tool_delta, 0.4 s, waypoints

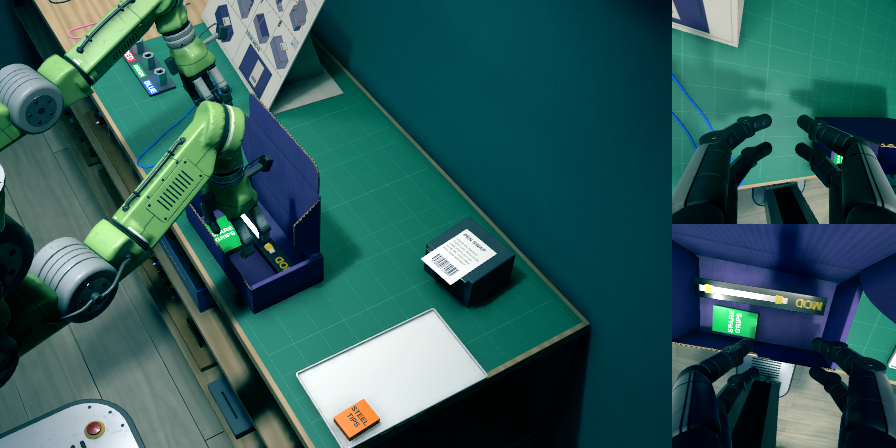R -168 1115 1005, 4 100 5, 69 1 -72, 65, tips 19 -42 147, 18 39 147, -18 38 146, -18 -39 147. L -237 1097 1335, 34 93 -13, 54 -30 -79, 27, tips 19 22 146, 18 -22 146, -18 -22 147, -18 22 147. Base. Camera 2033, 0 73 68, 100 0 0

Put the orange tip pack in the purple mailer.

R471616498502499443503t500499500i500503500m500504500r500496500 L500500500500500500501t500501501i500500501m500500500r500500500 B500500500
